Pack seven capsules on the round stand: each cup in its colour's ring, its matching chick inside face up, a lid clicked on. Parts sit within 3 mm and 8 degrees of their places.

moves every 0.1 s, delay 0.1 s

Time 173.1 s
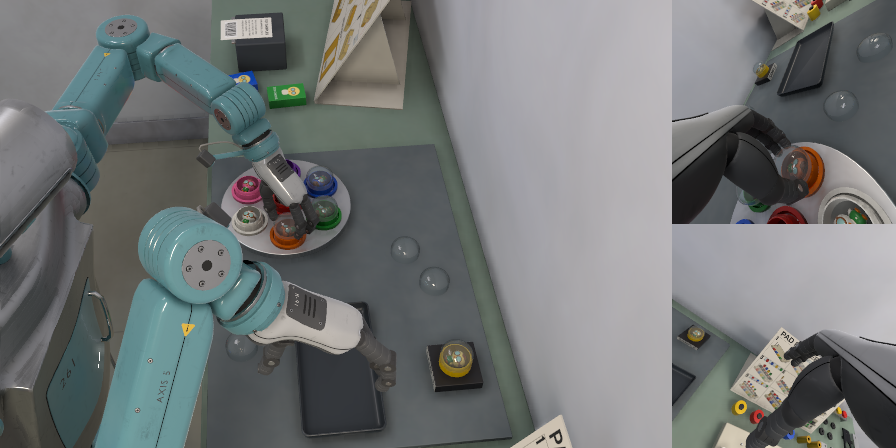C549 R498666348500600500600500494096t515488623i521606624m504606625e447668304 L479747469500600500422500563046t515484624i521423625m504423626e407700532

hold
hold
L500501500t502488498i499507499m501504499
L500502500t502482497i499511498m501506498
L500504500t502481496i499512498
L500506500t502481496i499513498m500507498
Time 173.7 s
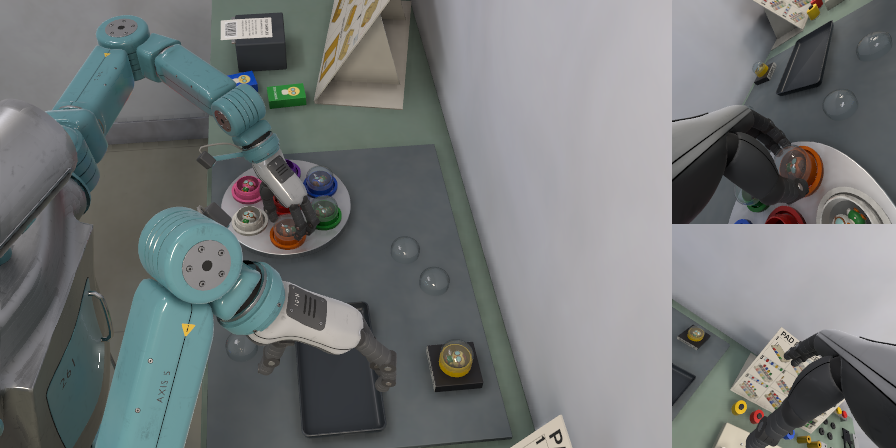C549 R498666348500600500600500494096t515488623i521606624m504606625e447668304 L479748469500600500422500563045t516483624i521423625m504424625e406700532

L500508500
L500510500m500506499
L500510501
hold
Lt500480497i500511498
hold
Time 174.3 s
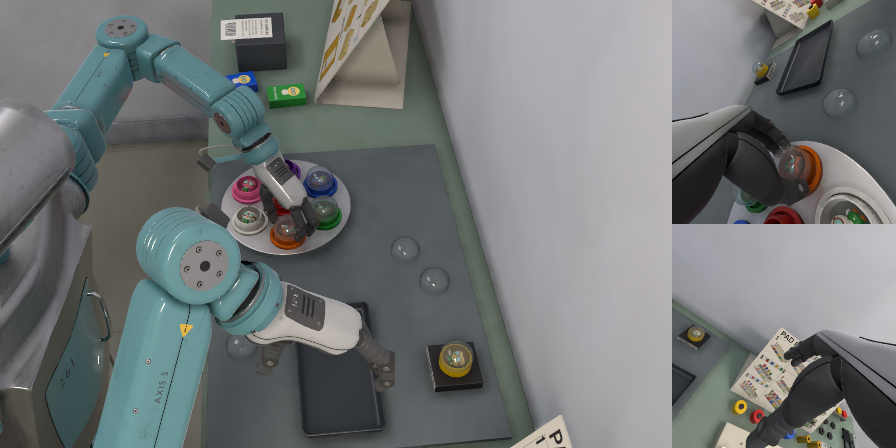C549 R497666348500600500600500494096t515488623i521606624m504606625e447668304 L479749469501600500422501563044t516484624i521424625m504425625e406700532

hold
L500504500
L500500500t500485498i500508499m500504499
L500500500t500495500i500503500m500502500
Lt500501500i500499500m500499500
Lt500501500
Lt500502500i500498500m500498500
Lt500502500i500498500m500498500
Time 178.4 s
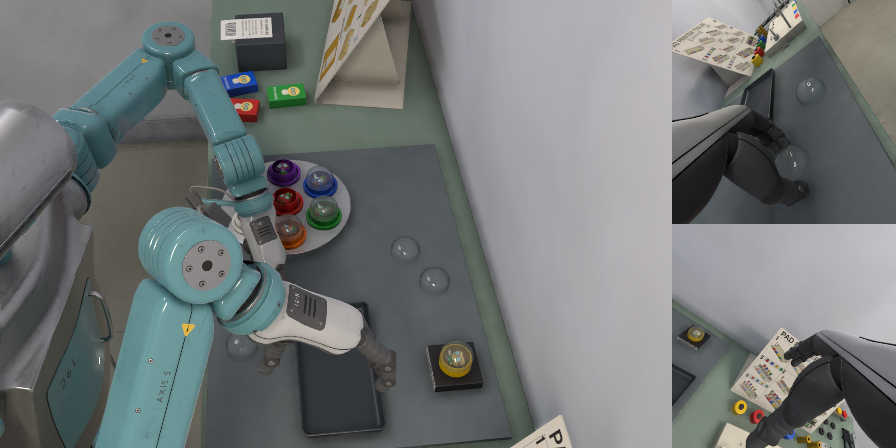C549 R498666348500600500600500494096t515488623i521606624m504606625e447668304 L471755441500600500452500588048t516483624i521421625m505419625e427699526

Lt500495500i500505500
Lm500502500
L500499500i500506500
L500496502t501494499m500502500
L499492505
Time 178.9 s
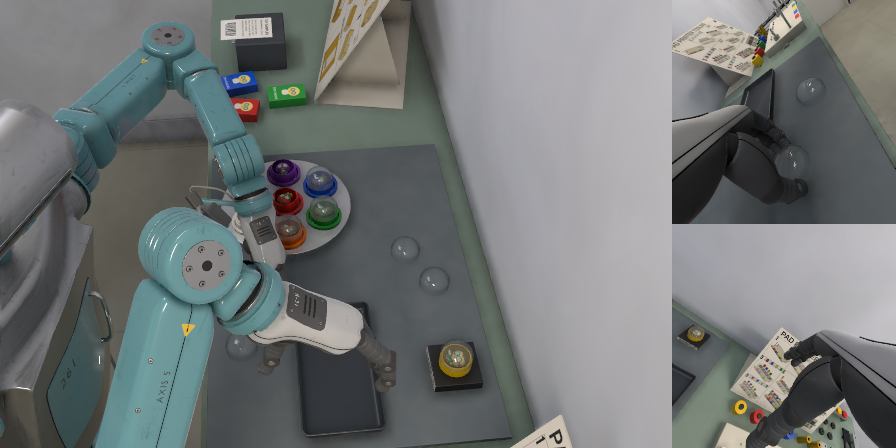C549 R498666348500600500600500494096t515488623i521606624m504606625e447668304 L471754441500600500452500588046t515483624i521422626m505422625e427699526

L496486515
L492482525
L489481534501500501500
L488483538
L488488540
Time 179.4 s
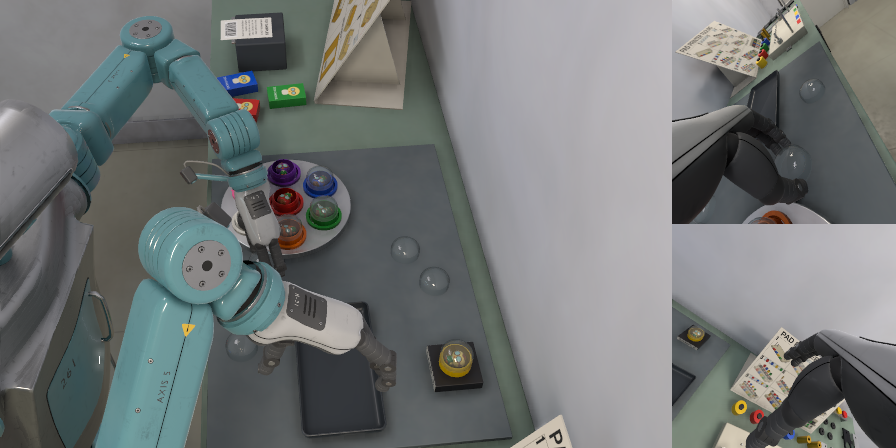C549 R498666348500600500600500494096t515488623i521606624m504606625e447668304 L468747451500600500452500588045t515482624i521422626m505422625e416699530

L488493541
L488497540
L489500538
L491502530500499500500
L494503520
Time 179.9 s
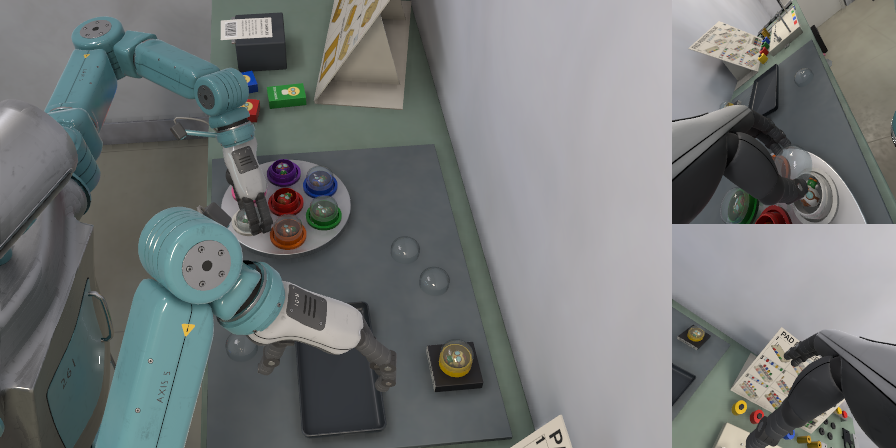C549 R498666348500600500600500494096t515488623i521606624m504606625e447668304 L462743472500600500452500588045t515482624i521422626m505422625e394702533

L497502509
hold
hold
L501504500501500501500
L501507500
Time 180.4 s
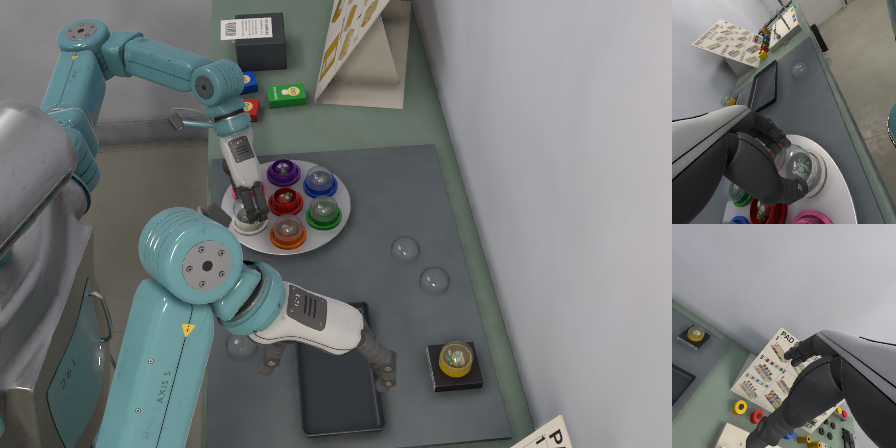C549 R498666348500600500600500494096t515488623i521606624m504606625e447668304 L460744477500600500452500587046t515483624i521422626m505422625e389702533

L501506500
L500503500
L500502500
L500502500
L500502500
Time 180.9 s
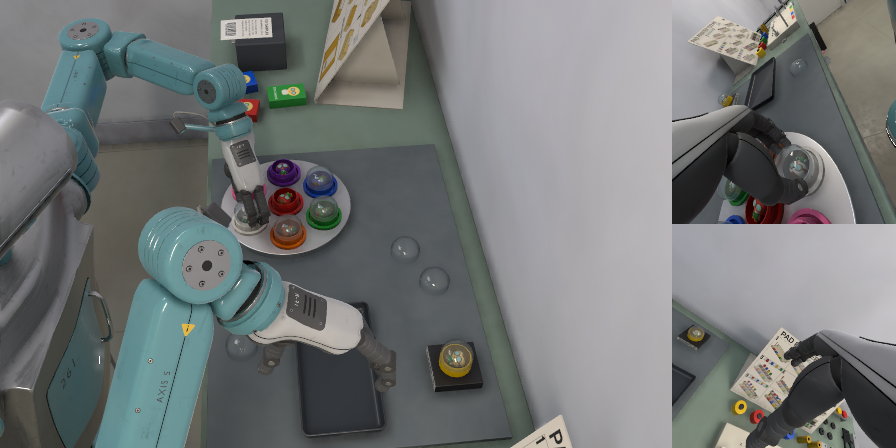C549 R498666348500600500600500494096t515488623i521606624m504606625e447668304 L461747477499600501452499588046t515483624i521422626m505422625e390702533

L500502500
hold
hold
hold
L500501500t502488499i499509499m500503500
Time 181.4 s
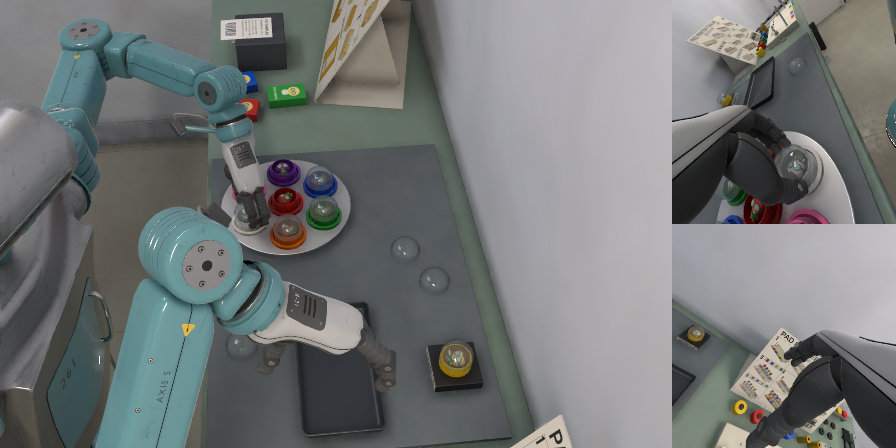C549 R498666348500600500600500494096t515488623i521606624m504606625e447668304 L461747477499600501452499588046t515483624i521422626m505422625e390702533

L500502501t502482497i499513498m500505499
L500505501t502481497
L500507501t502481496i499514497m500506498
L500509500500501500500
L500511501m500505499
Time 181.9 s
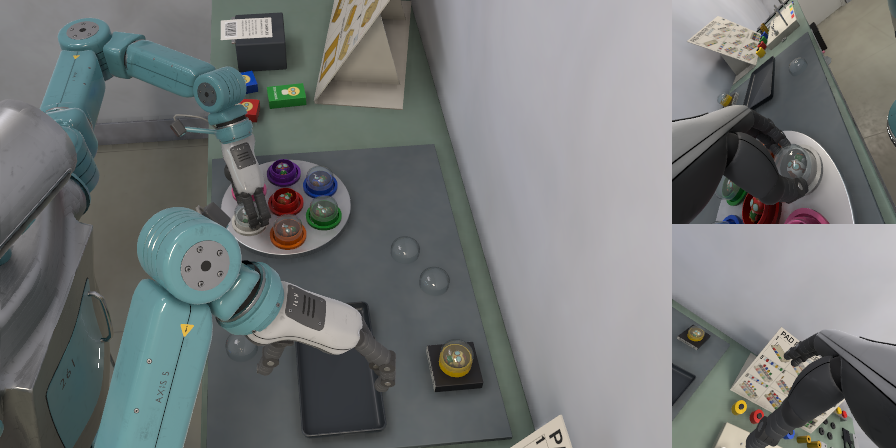C549 R498666348500600500600500494096t515488623i521606624m504606625e447668304 L461748477500600500452500588044t516482624i521423625m504424625e389702533

L500510501m500504500
Lt500480497m500505500
L500509501
hold
L500508501
L500504501
L500500501t501485497i500509499m500503499
L501500500t500495500i500503500m500501500
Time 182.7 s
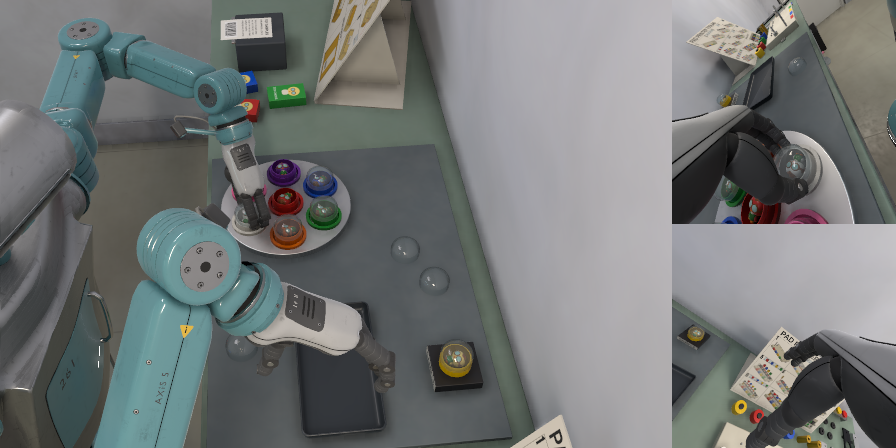C549 R498666348500600500600500494096t515488623i521606624m504606625e447668304 L461748477500600500452500588044t516483624i521423625m504424625e389702533

Lt500501500i500500499m500500499
Lt500501500i500499500m500499500
Lt500501500i500498500m500498500
Lt500502500i500498500m500497500
Lt500504500i500497500m500496500
hold
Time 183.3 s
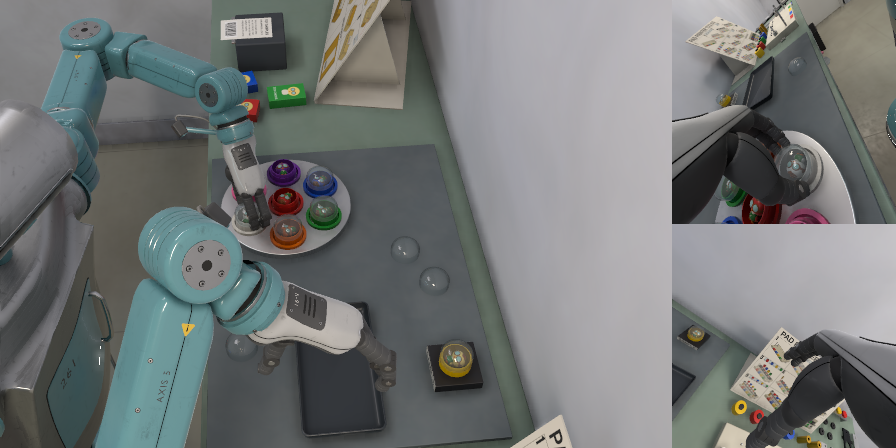C549 R498666348500600500600500494096t515488623i521606624m504606625e447668304 L461748477500600501452499588049t516485625i521421625m504422625e390702533

Lm500498500
Lt499501500
L500499500
L500495500m500499501
L500490500
L500484500
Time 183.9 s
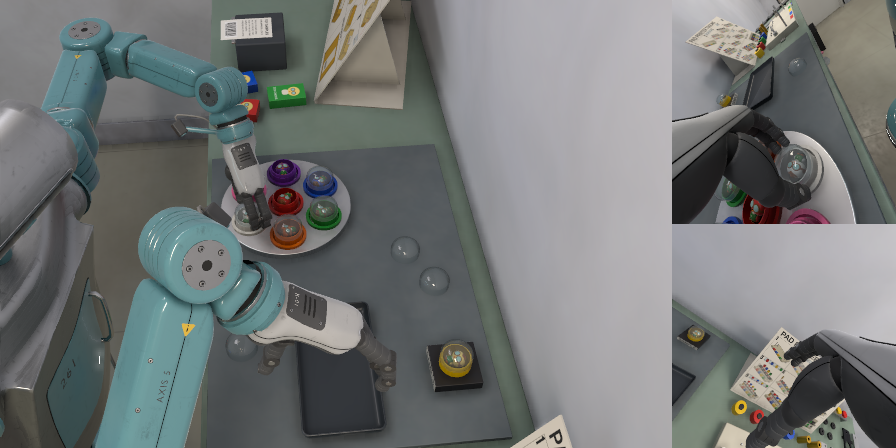C549 R498666348500600500600500494096t515488623i521606624m504606625e447668304 L461747477500600501452499588056t515489624i521418625m504418625e390702533

L500480499t500502500i500497501m500498500e504502501
L502481492500501500500e511502501
L504486482500502500500i500498500
L507494468500504500500m500499500
L509499456500505500500
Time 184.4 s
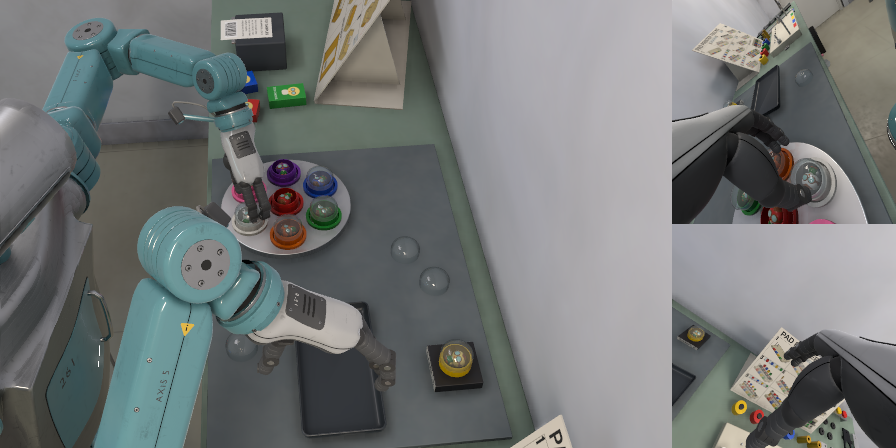C549 R498666348500600500600500494096t515488623i521606624m504606625e447668304 L462739474500600501454499589060t515491624i521416626m504416626e394702533

L508504449500506500500
L506507447499506500500
L504508446499506500500
L502509446499506500500
L499509446499506500500e551491477
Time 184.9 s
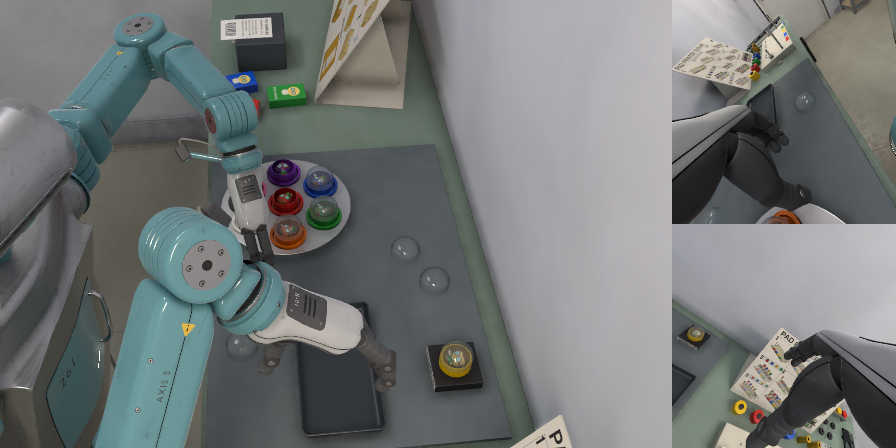C549 R498666348500600500600500494096t515488623i521606624m504606625e447668304 L465740451499600501462499592060t515491624i521416625m504416626e419697529

L497510446499506500500
L495509446500506499500
L494509448500506500500
L495507459499505500500
L496505473e521498479
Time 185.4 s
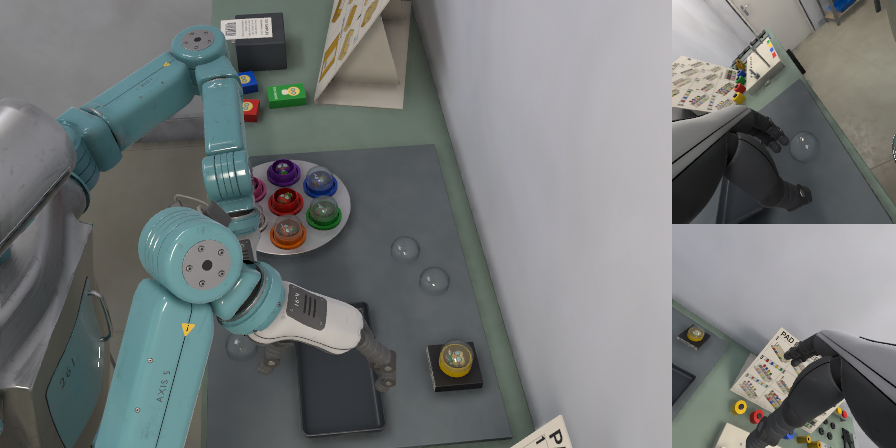C549 R498666348500600500600500494096t515488623i521606624m504606625e447668304 L464745422499600501473499596060t515491624i521416625m504415626e446694513

L497503487499501499500
hold
hold
hold
L500508501
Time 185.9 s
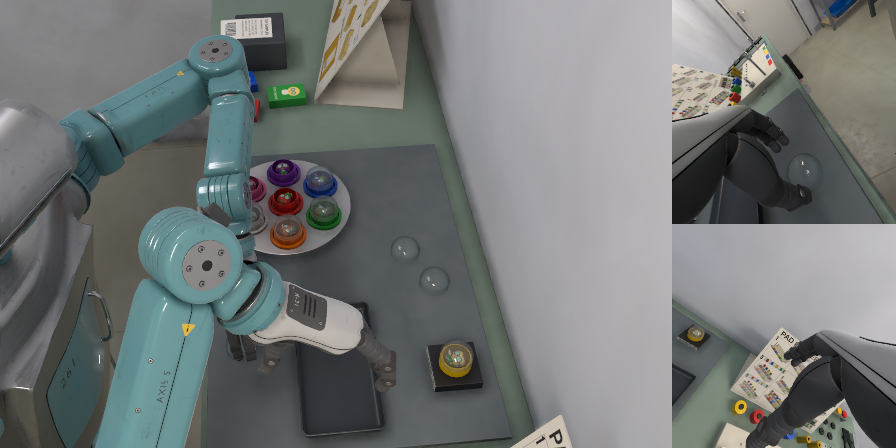C549 R498666348500600500600500494096t515488623i521606624m504606625e447668304 L462747412500600500476500597060t515491624i521416625m504415626e452694507

L500515501
L500517501
L500514501t500497500i500503500m500503500
L500509501t500492500i500509500m500509500
L500505500t500499500i500501500m500501500
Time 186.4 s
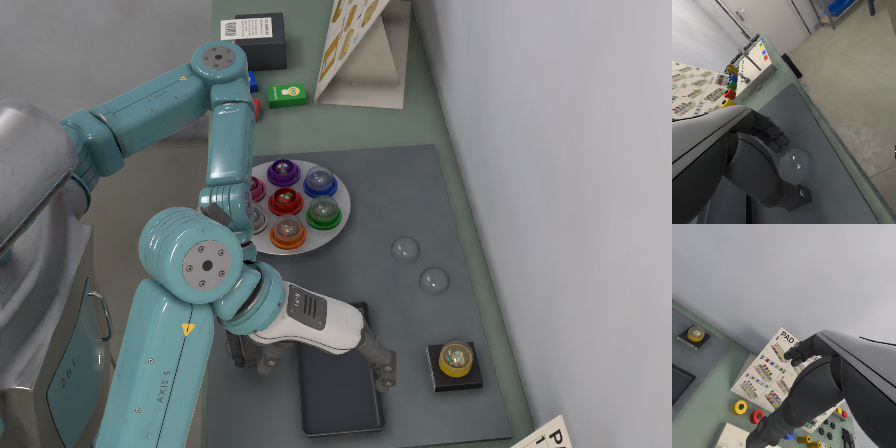C549 R498666348500600500600500494096t515488623i521606624m504606625e447668304 L462753412500600500476500597059t515490625i521416625m504416626e452697507

L500502500t500495499i500503500m500501499
Lt500499500i500502500m500503500
Lt500496500i500505500m500505500
Lt500496500i500505500m500505500
Lt500499500i500501500m501500500
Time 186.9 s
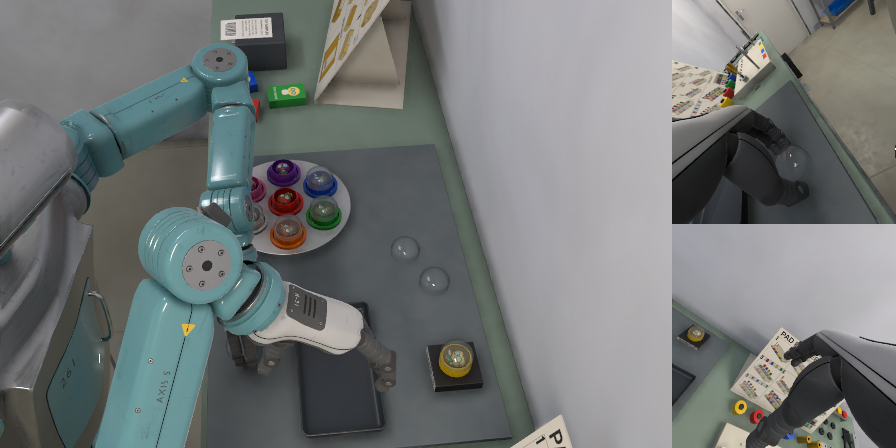C549 R498666348500600500600500494096t515488623i521606624m504606625e447668304 L462754412500600500476500597048t515485624i521422625m504423625e452698508

Lt500495500i500502500m500501500
Lt501493499i500503499
L500496502t501492499i500504499m500502499
L501491507499499500500i500505499m500503499
L504486520499497500500i500505500
L507482534500495500500
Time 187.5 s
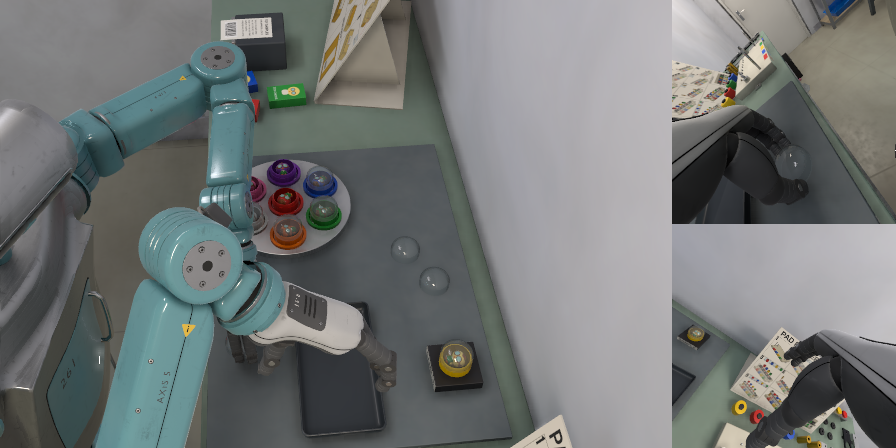C549 R498666348500600500600500494096t515488623i521606624m504606625e447668304 L462753413500600500476500597045t515483624i521423625m504423625e451697509

L509480545500494500500
L509480551500493500500
L510480553501492500500
L510480553501492500500
L510482553501492501500
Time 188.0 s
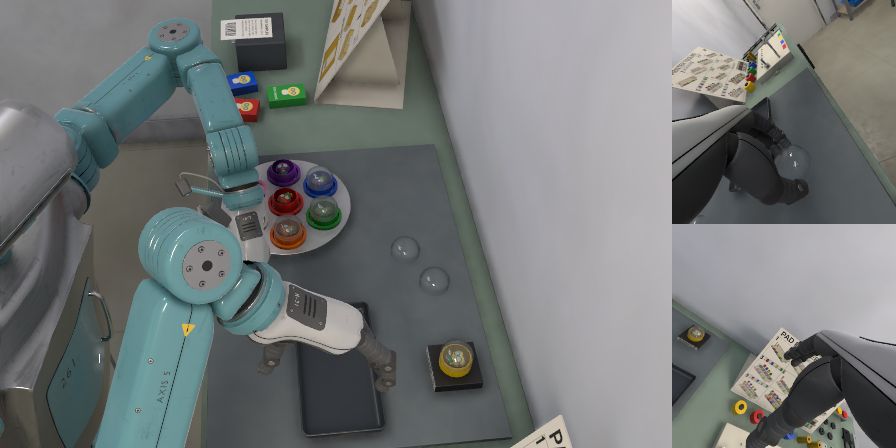C549 R498666348500600500600500494096t515488623i521606624m504606625e447668304 L467743437500600499465501593045t515483624i521423625m504424625e429696525

L510484554500492501500
L511490554500492500500
L511496554501492500500
L510499553501492500500
L510501552501492500500
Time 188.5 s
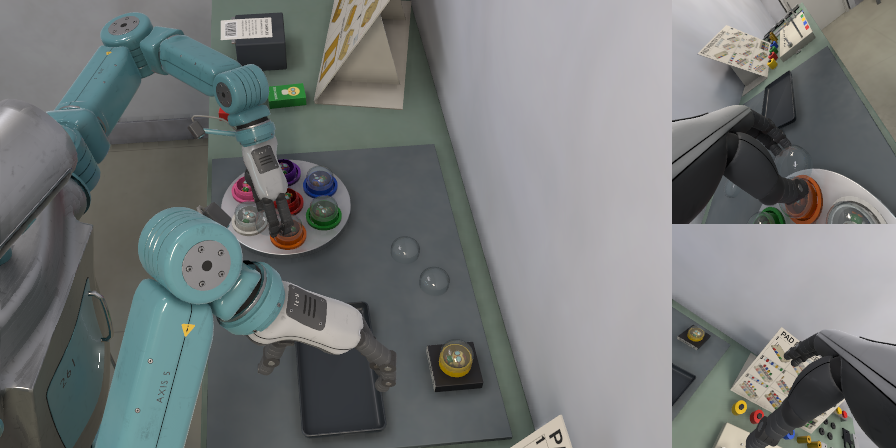C549 R498666348500600500600500494096t515488623i521606624m504606625e447668304 L472736465500600499451501587045t515483624i521423625m504424625e408699532

L509509548501493500500
L508517541501494500500
L505520526501496500500
L502519512
L500512503500499500500
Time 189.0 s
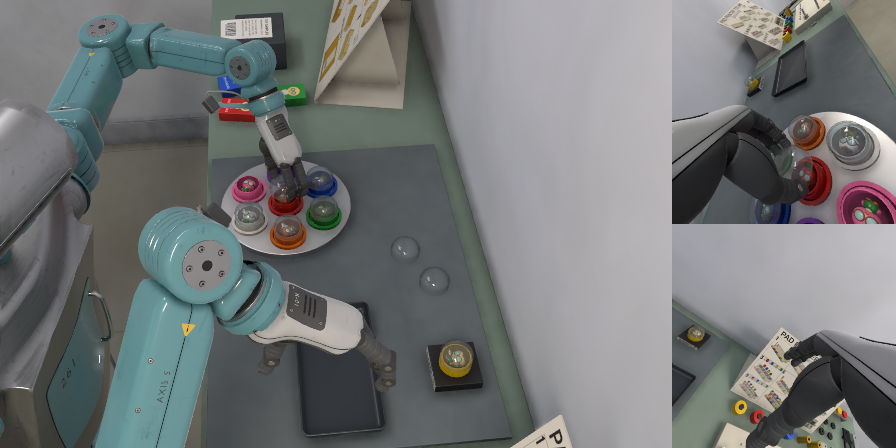C549 R498666348500600500600500494096t515488623i521606624m504606625e447668304 L477741487500600500442500581045t515483624i521423625m504424625e399700533

hold
hold
L500500500
hold
L500503500501500500500
L500506500
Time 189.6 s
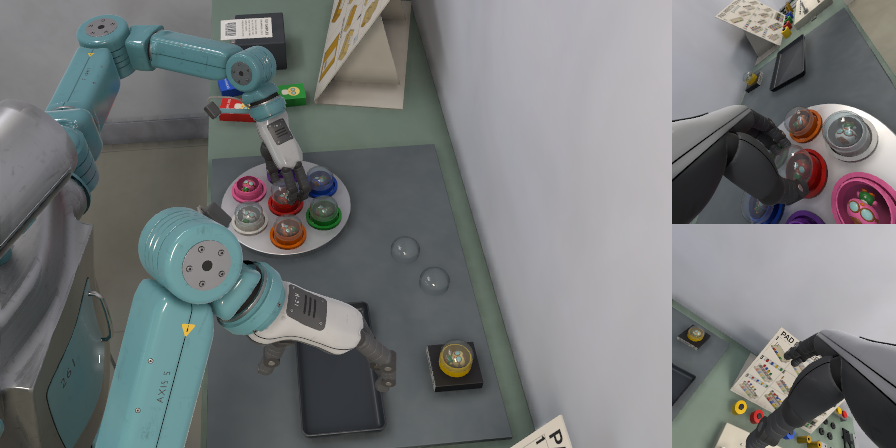C549 R498666348500600500600500494096t515488623i521606624m504606625e447668304 L477745488500600500441500581045t515484624i521423625m504424625e398700533

L500505500
L500503500
L500502500
L500502500
L500502500
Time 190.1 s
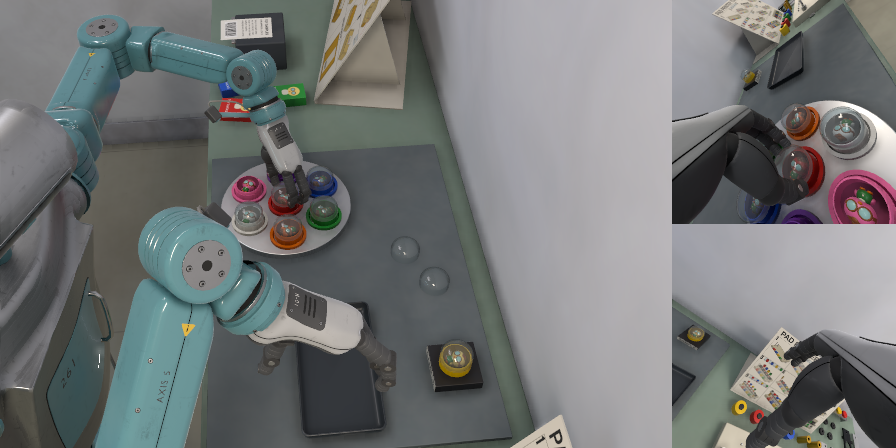C549 R498666348500600500600500494096t515488623i521606624m504606625e447668304 L477747488500600500441500581045t515484624i521423625m504424625e398700533

L500502500
hold
hold
hold
L500501500t500489499i499508499m500504500
L500502500t500482497i499512498m500506499
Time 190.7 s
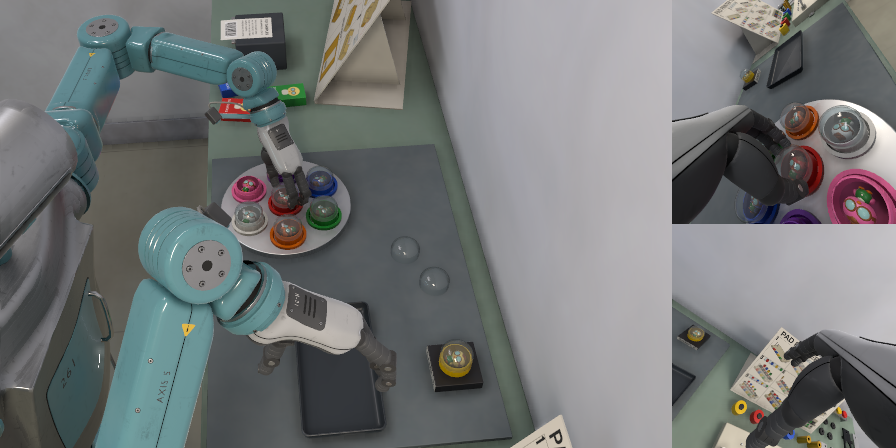C549 R498666348500600500600500494096t515488623i521606624m504606625e447668304 L477747488500600500441500581045t515484624i521423625m504424625e398700533

L500504500t501481497i499513498
L500507500t501480496m501507498
L500509500i500513498
L500511501500500501500
Lm500505499
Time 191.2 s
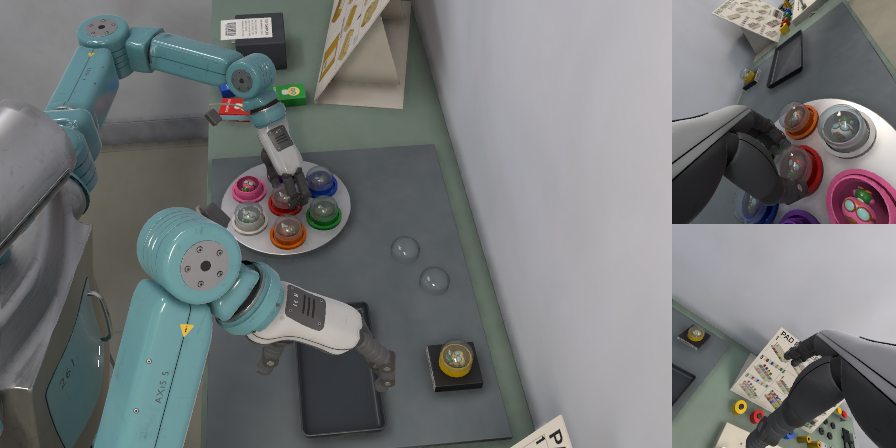C549 R497666348500600500600500494096t515488623i521606624m504606625e447668304 L477748488501600500441500581044t515483624i521424625m504425625e398700533

hold
hold
L500504500
L500500500t501485498i499509499
L500500500501500500500t500495500i500503500m500502500
Lt500501500i500499500m500500499
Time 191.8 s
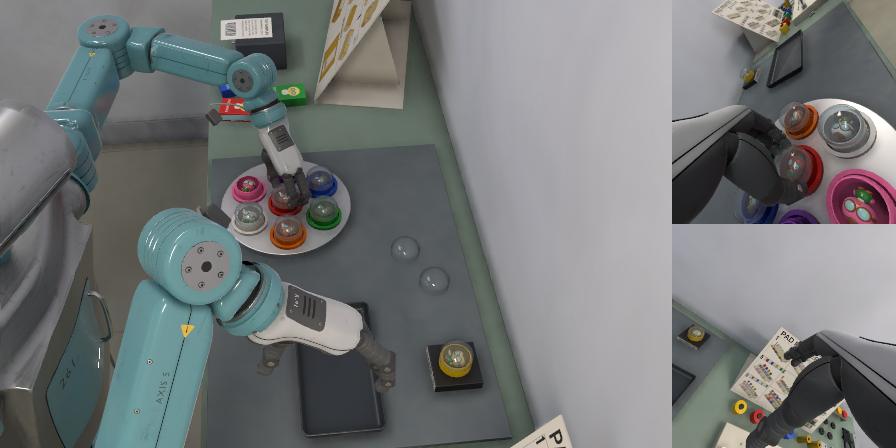C549 R498666348500600500600500494096t515488623i521606624m504606625e447668304 L477748488500600500441500581044t515483624i521424625m504425625e398700533

L500501500500500500500t500501500m500499500
Lt500501500i500498500m500498500
Lt500502500i500498500m500498500
Lt500504500i500495500m500495500
Lm500495500
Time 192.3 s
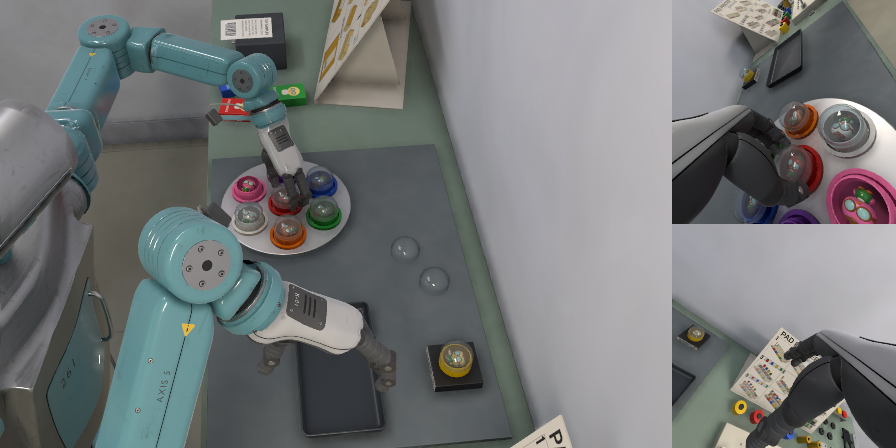C549 R498666348500600500600500494096t515488623i521606624m504606625e447668304 L477748488500600501441500581050t515487624i522421625m504422625e398700533

Lt500502500
hold
L500499500
L500495500
L500490500
L500484500
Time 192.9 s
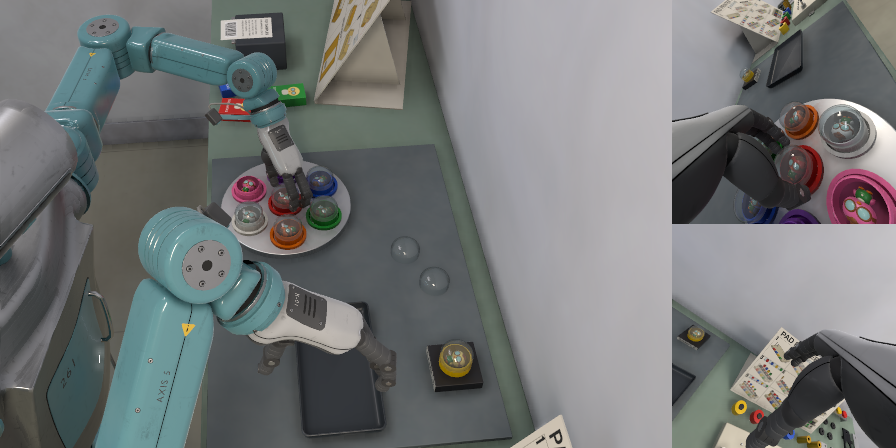C549 R498666348500600500600500494096t515488623i521606624m504606625e447668304 L477747488500600501441500581056t515489624i522418625m504418625e398700533

L502480499t500502500i500498500m500497500
L508482496
L515487492
L527493486
L538497481
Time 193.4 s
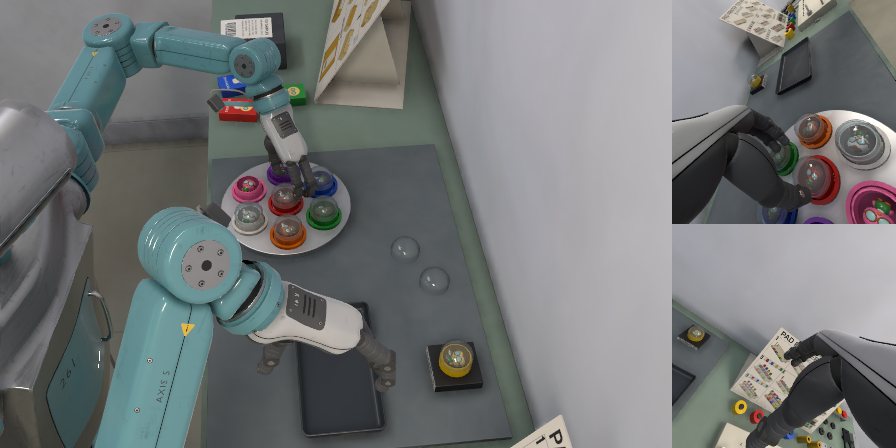C549 R498666348500600500600500494096t515488623i521606624m504606625e447668304 L480739487500600501441500581060t515491624i522416625m504415625e402700533

L544500479
L545501478
L544501478e545495483
L544501477
L545503478
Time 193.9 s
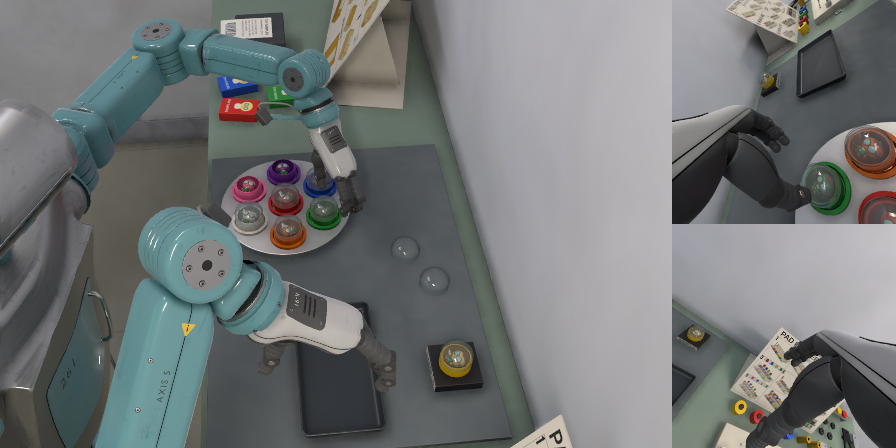C549 R498666348500600500600500494096t515488623i521606624m504606625e447668304 L502739476499600500441499581061t515491624i522416625m504415625e426698527

L544509478
L543515478
L541518479
L532517484500500500500
L522512490
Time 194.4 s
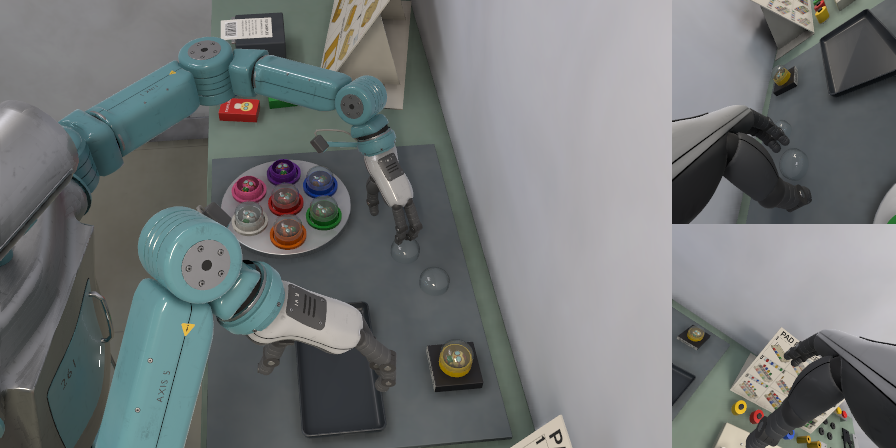C549 R498666348500600500600500494096t515488623i521606624m504606625e447668304 L525744464499600501441499581061t515491624i522416625m504415625e448699512

L511506496
hold
L500501500
hold
L499502500
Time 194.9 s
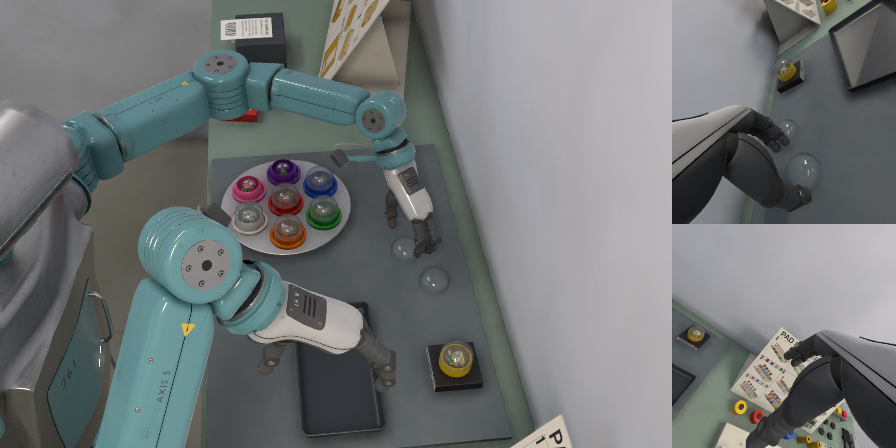C549 R498666348500600500600500494096t515488623i521606624m504606625e447668304 L531747461500600501441499581061t515491624i522416625m504415625e453701507

L499508501
L499515501499500499500e498503502
L500517500
L500514500t500496500i500503500m500503500
L500510500t500491500i500508500m500508500
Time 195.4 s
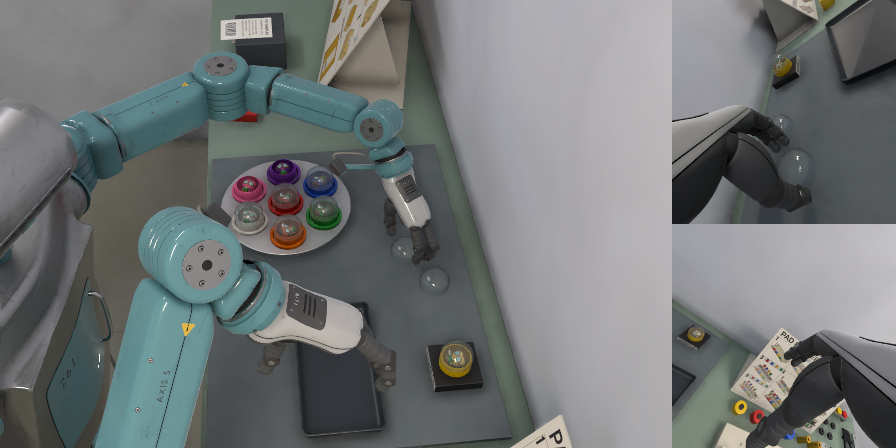C549 R498666348500600500600500494096t515488623i521606624m504606625e447668304 L531753461500600500441501581060t515491624i522416625m504415625e452702507

L500505500t500498500i500504500m500505500
Lt501495500i499503500m500501500
Lt501493500i499504500m500501500
hold
Lt500494499i500504499m500502500
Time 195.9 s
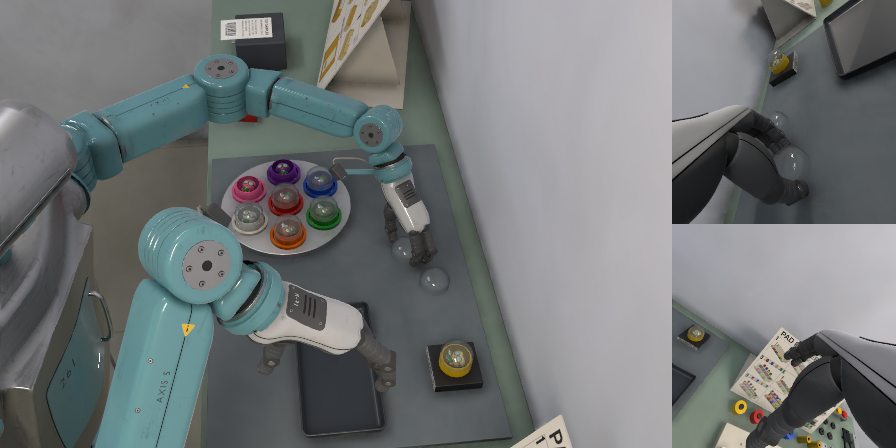C549 R498666348500600500600500494096t515488623i521606624m504606625e447668304 L531755461501600500441501581047t515483625i521422626m504421625e452703507

Lt500494499i500506499m500503500
hold
hold
L499495501
L495490504501500501500
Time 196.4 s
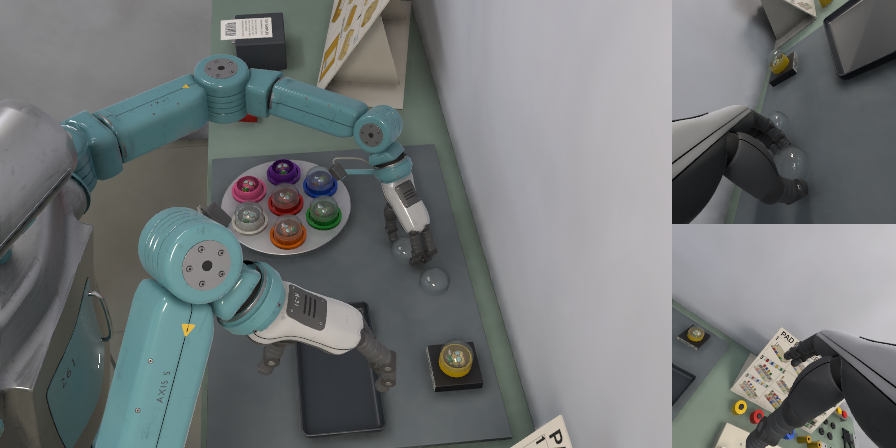C549 R498666348500600500600500494096t515488623i521606624m504606625e447668304 L531755461501600500441501581046t515483624i521423625m504422625e452703507

L486483512
L475479521
L466477528
L462476531
L461477532
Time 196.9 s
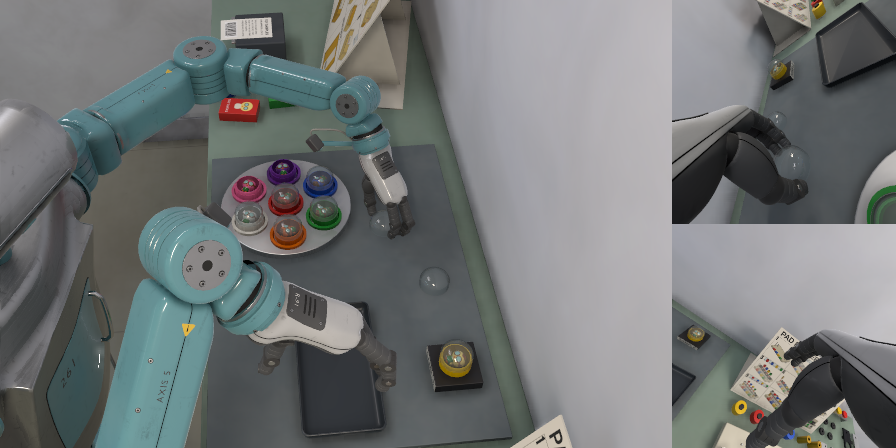C549 R498666348500600500600500494096t515488623i521606624m504606625e447668304 L519745471500600501441499581046t515483624i521423625m504422625e443700516

L460480532
L460487533
L460494533
L460498533
L461499533
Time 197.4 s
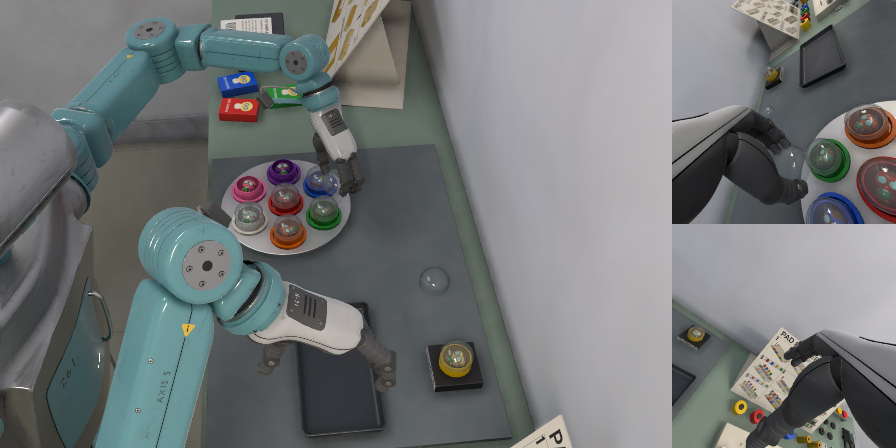C549 R498666348500600500600500494096t515488623i521606624m504606625e447668304 L498737488500600501441500581046t515483624i521423625m504422625e421699529

L461500532
L461501532
L464507529
L470513525e467504502
L481517516e479505501
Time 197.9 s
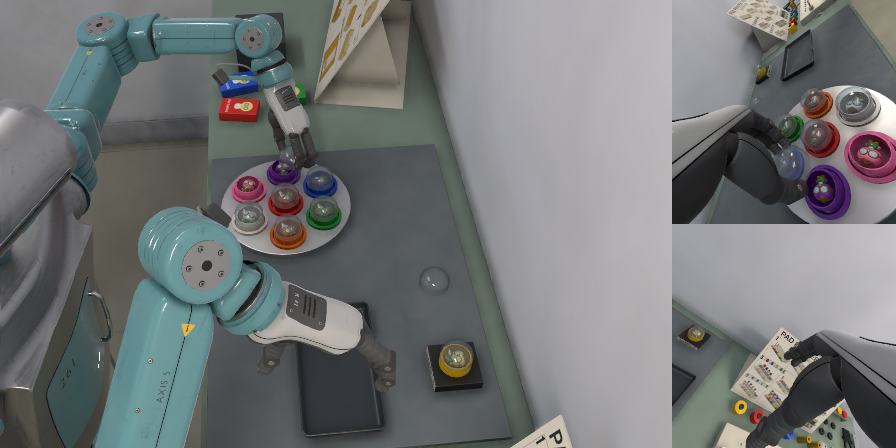C549 R498666348500600500600500494096t515488623i521606624m504606625e447668304 L478739504500600500441500581046t515483624i521423625m504422625e398699533

L491516507
L497509502
L499504501
hold
hold
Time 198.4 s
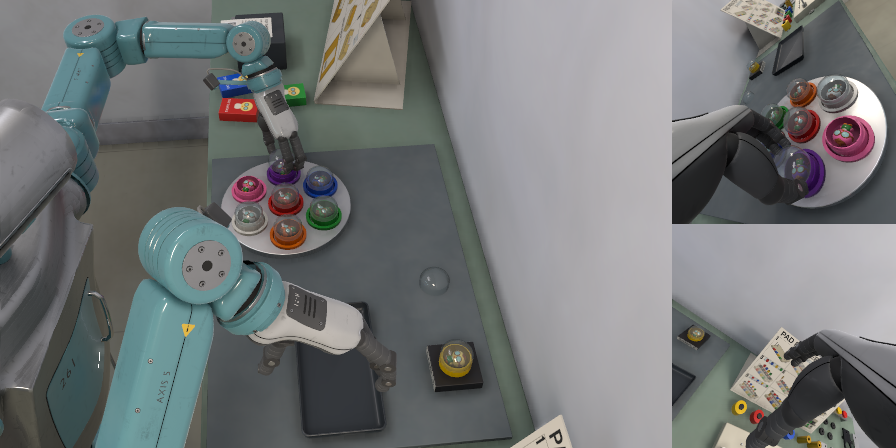C549 R498666348500600500600500494096t515488623i521606624m504606625e447668304 L474744508500600500441500581046t515483624i521423625m504422625e392700533

L501503499
L501507499
L501506499
L500503500
L500502500
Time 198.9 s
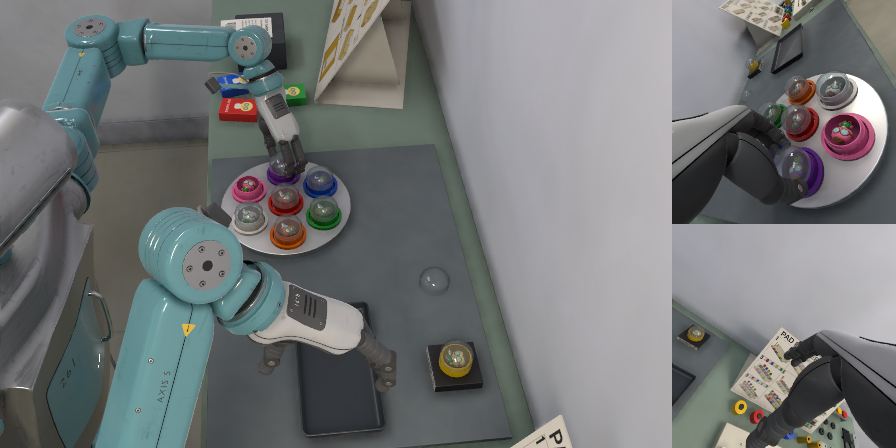C549 R498666348500600500600500494096t515488623i521606624m504606625e447668304 L475746507500600500441499581046t515483624i521423625m504422625e392700533

L500502500
L500502500
L500502500
hold
hold
